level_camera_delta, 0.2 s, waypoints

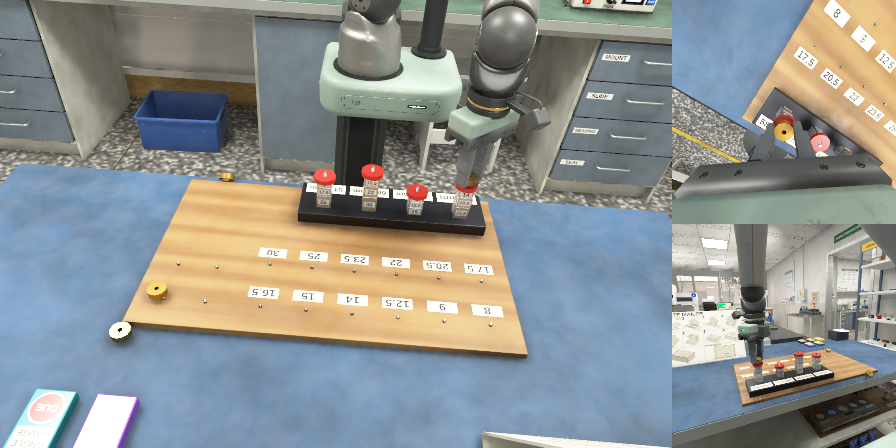R 238 461 672, 0 100 0, -81 0 -59, 25. Base. Camera 579, 3 65 76, 100 -5 0

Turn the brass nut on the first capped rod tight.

R499500500500499500475 B500500500
